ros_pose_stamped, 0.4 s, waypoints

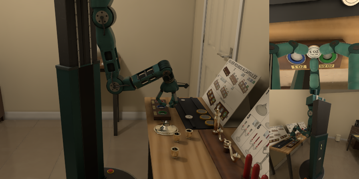R 334 221 48, 1 0 -100, 6 -100 0, 26, tips 0 -22 136, 18 11 136, -18 11 136. Base. Camera 968 -994 602, -55 77 -32, 81 58 0
pose: {position: {x: 0.3336, y: 0.2210, z: 0.0484}, orientation: {x: 0.999, y: 0.032, z: 0.003, w: 0.002}}
gripper: {position: 0.0259}
thumb: {thumb_x: 0.0000, thumb_y: -0.0215, thumb_z: 0.1357}
index: {index_x: 0.0182, index_y: 0.0105, index_z: 0.1363}
middle: {middle_x: -0.0184, middle_y: 0.0106, middle_z: 0.1361}
base: {forward: 0.0000, left: 0.0000, turn_left: 0.000}

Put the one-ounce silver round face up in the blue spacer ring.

pose: {position: {x: 0.2774, y: 0.2404, z: 0.0447}, orientation: {x: 0.999, y: 0.032, z: 0.001, w: 0.001}}
gripper: {position: 0.0106}
thumb: {thumb_x: 0.0000, thumb_y: -0.0202, thumb_z: 0.1349}
index: {index_x: 0.0142, index_y: 0.0085, index_z: 0.1339}
middle: {middle_x: -0.0144, middle_y: 0.0086, middle_z: 0.1338}
